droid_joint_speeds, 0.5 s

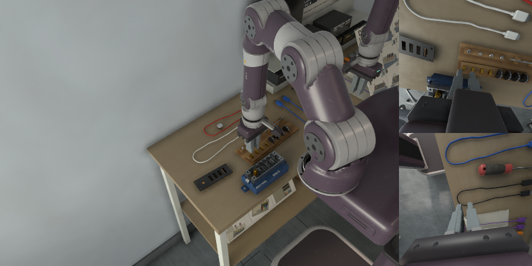R joints 29 19 50 106 1 5 60, 298 -318 123, -1 1 -100, 100 0 -1, 12. L joints -14 45 30 101 0 4 16, 384 110 68, 1 0 -100, 4 -100 0, 17. Torso joints 816. Base. Camera -156 618 940, 60 -34 -73, -59 -80 -11

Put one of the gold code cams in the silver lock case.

[0.00, 0.00, 0.00, 0.00, 0.00, 0.00, 0.00, 0.87, 0.02, 0.19, 0.03, -0.14, 0.00, -0.08, -0.02, 0.82, 0.000, 0.000, 0.000, 0.000]
